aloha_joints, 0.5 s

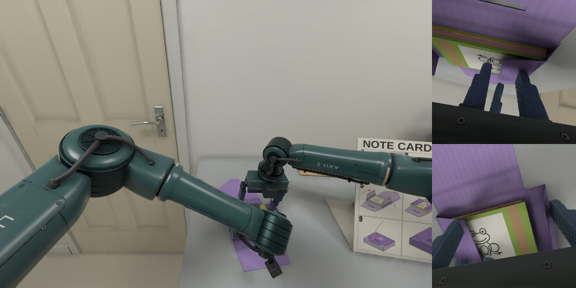R joints 91 40 -97 94 -94 74 54, 527 -168 41, 16 9 -98, 2 -100 -8, 108. L joints 101 -11 -116 94 -125 78 -61, 465 -113 39, 71 1 -71, -3 100 -2, 31. Torso joints 320. Base. Camera 121 -6 458, 89 -5 -45, -6 -100 0
[1.763, -0.195, -2.019, 1.646, -2.189, 1.357, -1.059, 0.29, 1.591, 0.699, -1.690, 1.634, -1.645, 1.298, 0.938, 0.98, 0.320, 0.000, 0.000, 0.000]

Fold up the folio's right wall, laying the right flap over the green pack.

[1.763, -0.195, -2.020, 1.645, -2.189, 1.356, -1.059, 0.29, 1.588, 0.698, -1.693, 1.633, -1.650, 1.295, 0.939, 0.98, 0.320, 0.000, 0.000, 0.000]
